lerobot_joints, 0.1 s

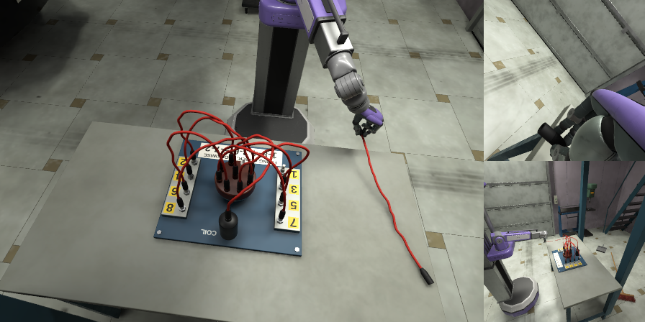R joints -18 77 94 -141 69 84, 570 292 72, 12 3 -99, -18 98 1, 8, tips 15 33 122, 24 58 122, 4 55 122, -8 29 64, -17 31 56. Torso joints 715. Base. Camera 1277 -67 823, -57 -5 -82, -12 99 2
{"j1.pos": -18.4, "j2.pos": 76.9, "j3.pos": 94.2, "j4.pos": -140.7, "j5.pos": 69.2, "j6.pos": 83.9, "grip.pos": 8, "thumb_x.pos": 15.3, "thumb_y.pos": 33.5, "thumb_z.pos": 122.1, "index_x.pos": 24.0, "index_y.pos": 57.9, "index_z.pos": 121.9, "middle_x.pos": 4.0, "middle_y.pos": 54.8, "middle_z.pos": 122.3, "ring_x.pos": -7.7, "ring_y.pos": 28.8, "ring_z.pos": 64.0, "little_x.pos": -16.9, "little_y.pos": 31.4, "little_z.pos": 56.2, "t1.pos": 714.7, "forward.pos": 0.0, "left.pos": 0.0, "turn_left.pos": 0.0}

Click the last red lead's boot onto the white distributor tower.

{"j1.pos": -13.0, "j2.pos": 76.8, "j3.pos": 72.9, "j4.pos": -140.6, "j5.pos": 73.8, "j6.pos": 75.4, "grip.pos": 0, "thumb_x.pos": 19.4, "thumb_y.pos": 68.2, "thumb_z.pos": 104.1, "index_x.pos": 19.9, "index_y.pos": 39.8, "index_z.pos": 114.9, "middle_x.pos": 5.3, "middle_y.pos": 38.8, "middle_z.pos": 113.7, "ring_x.pos": -7.8, "ring_y.pos": 29.1, "ring_z.pos": 62.9, "little_x.pos": -16.4, "little_y.pos": 31.5, "little_z.pos": 56.8, "t1.pos": 714.7, "forward.pos": 0.0, "left.pos": 0.1, "turn_left.pos": 0.0}
